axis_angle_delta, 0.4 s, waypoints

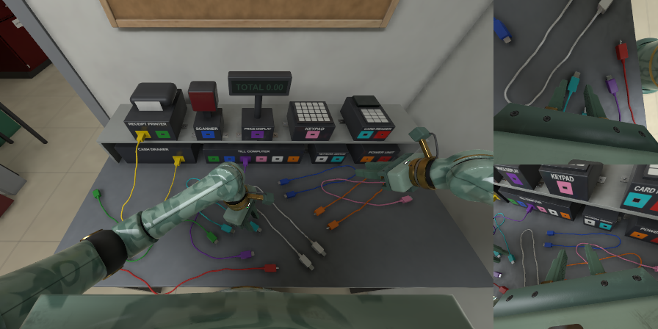R 428 -332 196, 58 36 -73, 53 -85 1, 35. L 331 -17 53, -13 -31 -94, -91 42 -1, 33. Base. Head 0 53. Camera 120 0 629, 60 0 -80, 0 -100 0

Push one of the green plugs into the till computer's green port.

right position: 0.0 0.0 0.0
left position: -1.3 6.4 3.0; rotation: -0.42 0.26 -0.87 9.4
base: 0.0 0.0 0.0
